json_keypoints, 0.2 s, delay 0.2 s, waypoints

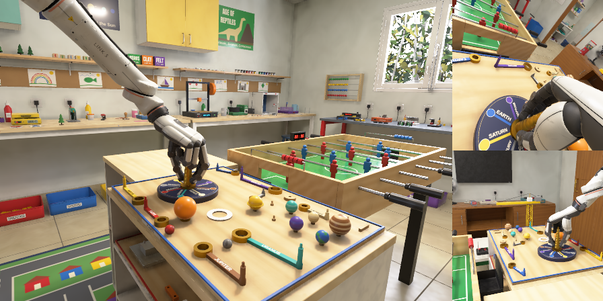R 659 55 843, 1 1 -100, 72 -69 0, 17, tips 21 47 176, 34 85 178, 9 86 178, -14 58 84, -30 58 76. Base. Camera 292 -677 1101, 56 80 -21, 82 -57 2
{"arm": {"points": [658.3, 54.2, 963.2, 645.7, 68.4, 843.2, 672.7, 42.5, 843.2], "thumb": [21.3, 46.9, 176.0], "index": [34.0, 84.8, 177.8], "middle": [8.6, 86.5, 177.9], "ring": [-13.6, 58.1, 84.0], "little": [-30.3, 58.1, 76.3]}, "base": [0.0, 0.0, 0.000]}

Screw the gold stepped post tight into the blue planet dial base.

{"arm": {"points": [661.9, 55.7, 962.4, 661.2, 67.6, 842.4, 661.6, 44.8, 842.3], "thumb": [24.3, 71.2, 168.0], "index": [31.6, 72.3, 173.7], "middle": [8.0, 73.9, 172.4], "ring": [-14.6, 59.0, 80.7], "little": [-30.4, 59.2, 73.0]}, "base": [-0.2, 0.5, 0.000]}
